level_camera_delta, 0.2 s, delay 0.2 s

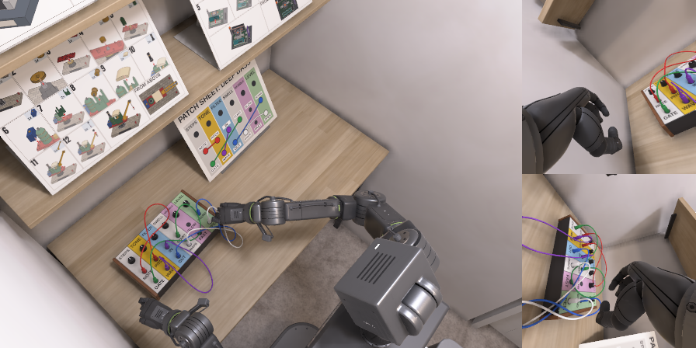R -49 1197 547, -30 84 45, -95 -21 -24, 12, tips 14 22 91, 14 56 91, 5 37 62, -8 34 55, -18 33 50. L -229 1180 257, -30 94 15, 84 34 -41, 12, tips 14 -22 90, 14 -57 92, 5 -37 62, -8 -34 55, -18 -33 50. Base. Camera 2187, 5 86 51, 100 -6 0

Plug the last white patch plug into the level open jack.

R505482494454534511499t500500499i500500500m500500500r500500501l500500500 L500500500t499500500i500500500m500500500r500500500l500500500 B500500500
